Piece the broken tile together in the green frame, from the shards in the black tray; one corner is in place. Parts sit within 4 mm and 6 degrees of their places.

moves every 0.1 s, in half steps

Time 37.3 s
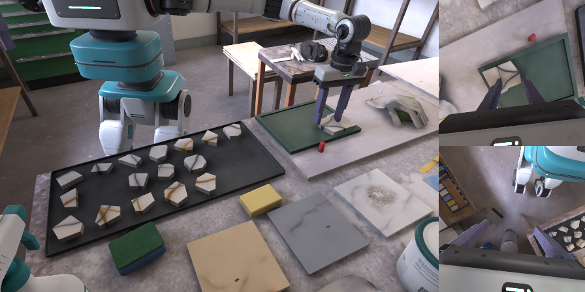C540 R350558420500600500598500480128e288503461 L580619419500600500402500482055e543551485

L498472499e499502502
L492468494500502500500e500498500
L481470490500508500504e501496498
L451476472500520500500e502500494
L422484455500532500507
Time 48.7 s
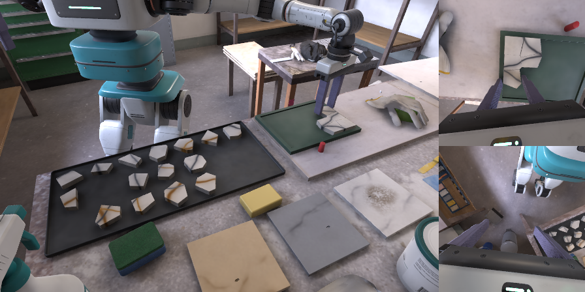C540 R350558420500600500598500480128e288503461 L583620437500600500420500441055e538554497

L491462496
L478464493500504500500e499496504
L450472481500508500500
L417482469500512500503e496484514
L391490462500514500500
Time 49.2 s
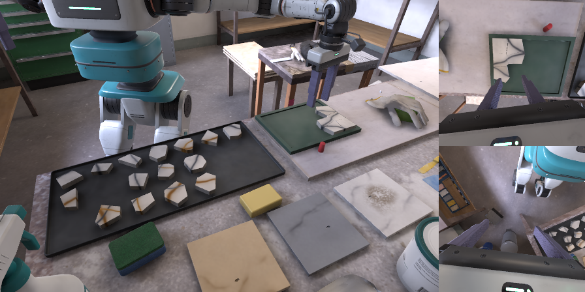C540 R350558420500600500598500480128e288503461 L572611433501600500416501445055e537552499

L376498456499516502500
L371502453501518503500e504502493
L369502452501518503500e512502474
L369500452501518503500e518500462
L368500453501518503500e523498451
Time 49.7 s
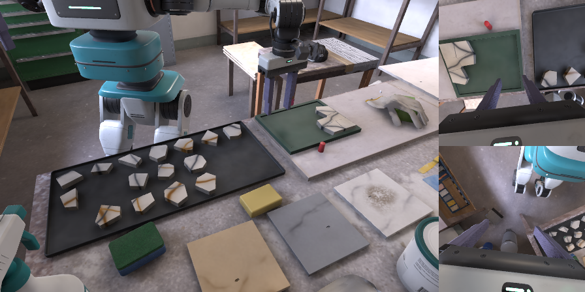C540 R350558420500600500598500480128e288503461 L537610421501600500409501459058e539550496

L369500452499518502500e526494431
L370500450499518502500e528490411
L367500451501518503500e528484392
L367500451499518504500
L367502451498518503500
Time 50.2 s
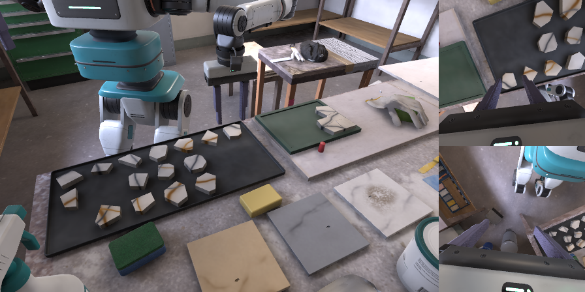C540 R350558420500600500598500480128e288503461 L505610410501600500404501474058e546546469

L369504452499518502500
L369508452501518503500
L372512451501516503500
L381520455499516502500
L395524459499514502500e432478381
